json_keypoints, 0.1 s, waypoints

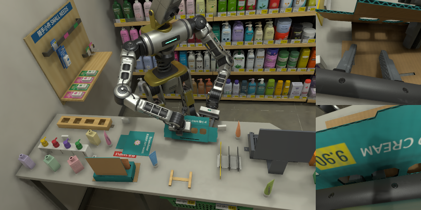R 442 -168 17, -29 27 -92, 67 74 0, 14. L 496 -65 17, 48 -74 -46, -84 -54 -1, 46. Base. Camera 1182 -551 1027, -69 25 -68, 47 87 -15
{"right": {"points": [477.2, -200.7, 127.7, 431.0, -180.8, 17.4, 453.7, -155.9, 17.6]}, "left": {"points": [438.1, 24.1, 72.5, 468.3, -83.1, 16.9, 524.0, -47.1, 17.4]}, "base": [0.0, 0.0, 0.000]}

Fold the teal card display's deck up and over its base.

{"right": {"points": [467.3, -192.7, 117.1, 428.3, -177.5, 3.6, 449.0, -154.7, 3.7]}, "left": {"points": [438.5, 24.8, 62.5, 468.0, -81.3, 4.5, 523.7, -45.4, 4.8]}, "base": [0.0, -0.1, -0.001]}
